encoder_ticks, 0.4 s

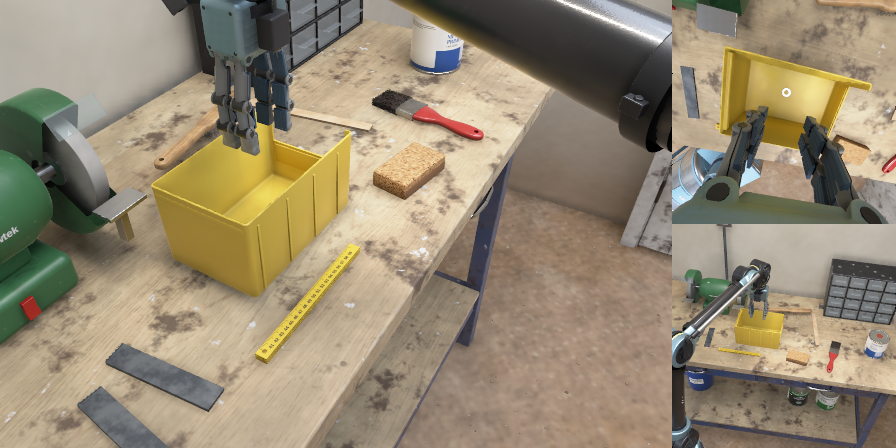R joints -22 10 86 0 90 -22, 837 238 182, -1 0 -100, 70 -72 -1, 53. Camera 201 296 552, 74 -18 -64, -24 -97 -1
1792,2157,3021,2046,3069,1801,53

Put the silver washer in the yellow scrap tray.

1793,2159,2974,2049,3066,1801,120
